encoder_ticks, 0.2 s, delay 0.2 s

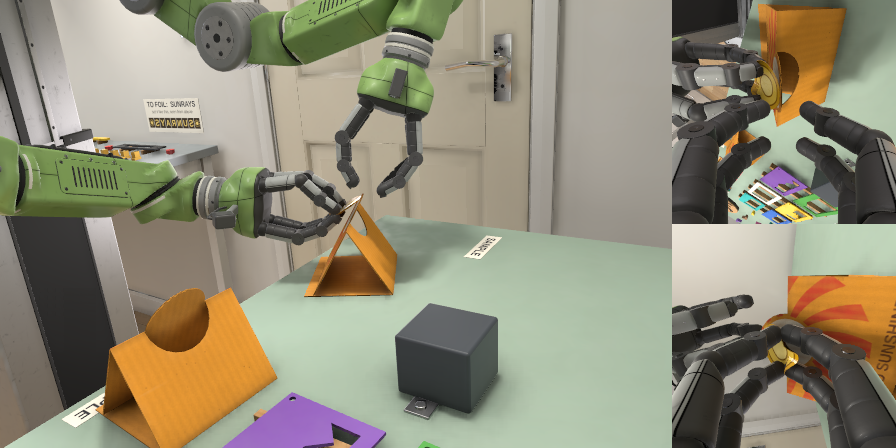R joints -77 -29 20 79 68 82 83, 375 27 894, 98 10 -15, -15 -4 -99, 0, tips 18 -8 146, 18 5 147, -18 7 147, -18 -6 147. L joints -14 -4 48 60 135 157 -36, 430 19 937, -30 -28 -91, 93 11 -35, 24, tips 19 20 147, 18 -20 147, -18 -19 147, -18 19 147. Torso joints 803. Base. Camera 584 -640 1114, -28 90 -32, 96 26 -9
1173,1720,2276,2947,2827,2981,2991,0,18,-8,146,18,5,147,-18,7,147,-18,-6,147,1885,2008,2592,2731,3582,3834,1638,24,19,20,147,18,-20,147,-18,-19,147,-18,19,147,803,0,0,2048

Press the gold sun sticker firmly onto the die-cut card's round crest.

1186,1728,2272,2938,2830,2963,2999,0,18,-5,145,18,-1,145,-18,2,144,-18,-1,145,1885,2028,2538,2721,3615,3811,1658,20,19,17,147,18,-17,147,-18,-16,147,-18,16,147,803,0,0,2048
